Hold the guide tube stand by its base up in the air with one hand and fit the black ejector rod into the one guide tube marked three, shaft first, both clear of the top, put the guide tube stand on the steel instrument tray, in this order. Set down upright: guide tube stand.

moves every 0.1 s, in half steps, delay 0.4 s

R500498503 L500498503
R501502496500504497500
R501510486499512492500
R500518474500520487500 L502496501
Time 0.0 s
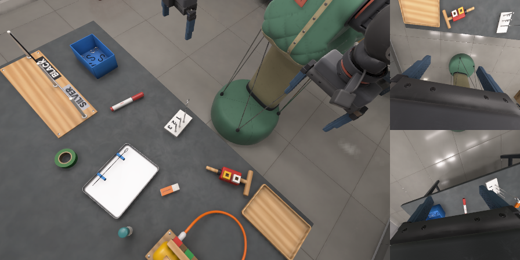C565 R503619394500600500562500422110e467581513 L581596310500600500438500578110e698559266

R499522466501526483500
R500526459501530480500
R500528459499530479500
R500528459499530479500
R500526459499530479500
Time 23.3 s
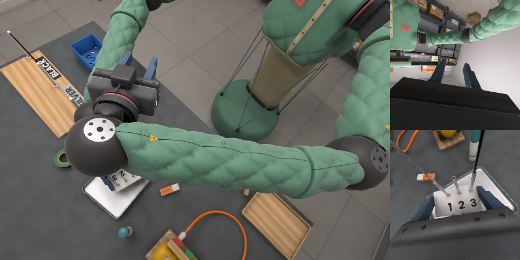C565 R473667280539571441417500444099e479619437 L486585328515523596401500516041e603594281

hold
hold
hold
hold
hold
hold
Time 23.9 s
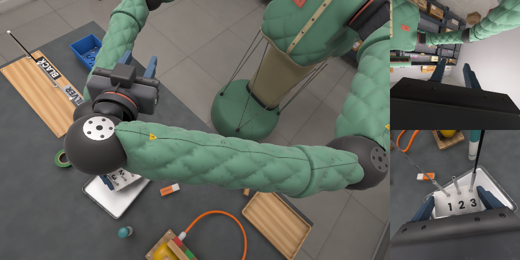C565 R472667280539571441417500444099e479619437 L486585328515523596401500516041e603594281

hold
R502504504
R503514505500500497500
R503522505
R503524505 L500498503
R502522504
R500514503
R502508501
R502502501
hold
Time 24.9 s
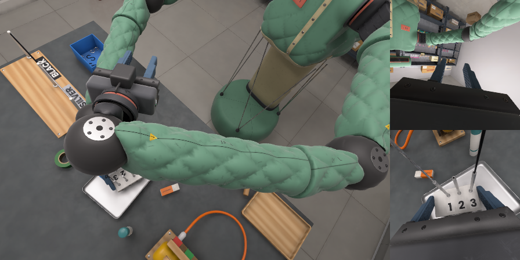C565 R473671281540570441417501444099e479622437 L485585328515523596401500516041e603594281

R500498503500498500510
R502498501500498500509
R502498501500500500500
hold
hold
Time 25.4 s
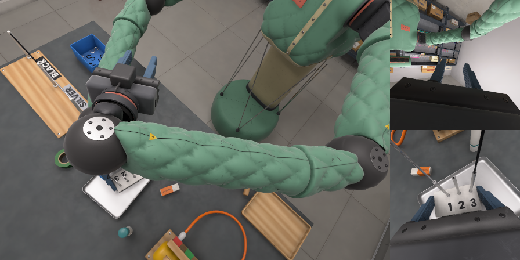C565 R473674281540570441417500444099e480624437 L485585328515523596401500516041e603594281

hold
hold
hold
R503496503
hold
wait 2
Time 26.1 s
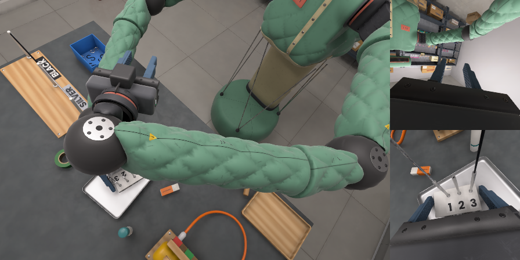C565 R473675281540570441417500444108e480624437 L485585328515523596401500516041e603594281

R498484506e508498483
R496472512e503492490
R489456520e498488499
R484446526e496488505
R478434534e491480511
R476428540
R472424544
R471422546
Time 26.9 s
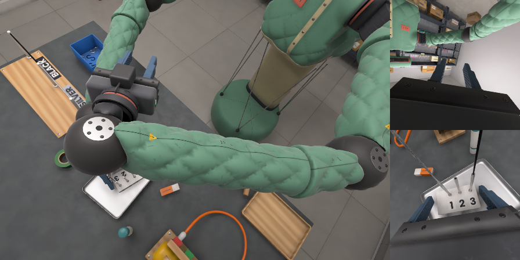C565 R472670282540570441417500444108e478621439 L485585328515523596401500516041e603594281

R476434540
R482446532
R490466522
R494476513
R498488506
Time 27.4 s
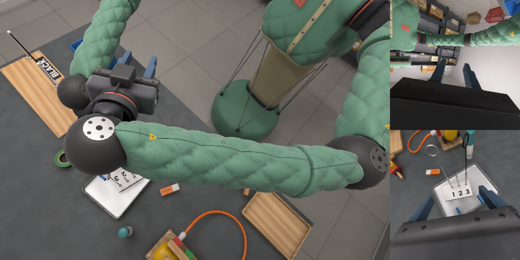C565 R464651293540570441417500444108e472611451 L485585328515523596401500516041e603594281

hold
R502496501
hold
hold
hold
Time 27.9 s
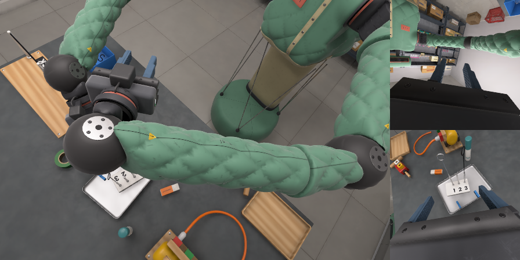C565 R462645297540570441417500444108e471609453 L485585328515523596401500516041e603594281

hold
hold
hold
hold
hold
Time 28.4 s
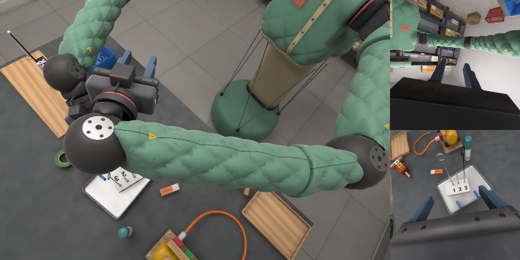C565 R462645297540570441417500444108e471609453 L485585328515523596401500516041e603594281

hold
hold
hold
hold
hold
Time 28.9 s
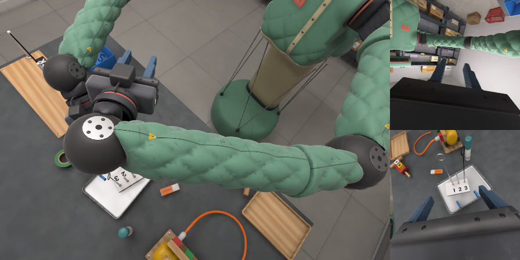C565 R462645297540570442417500444108e471609453 L485585328515523596401500516041e603594281

done
